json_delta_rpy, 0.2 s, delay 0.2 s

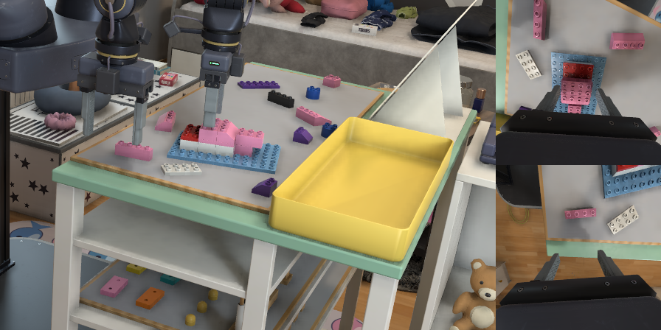R 391 -346 76, 0 0 -100, 99 14 0, 74. L 485 -155 80, 0 1 -100, -26 96 1, 70. Base. Camera 1007 -1461 545, -30 88 -37, 92 36 12

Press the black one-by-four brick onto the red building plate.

{"left": {"position": {"x": 1.2, "y": 47.9, "z": 0.6}, "rotation": {"roll": -0.1, "pitch": -0.5, "yaw": 6.9}, "grip": 0.67}}
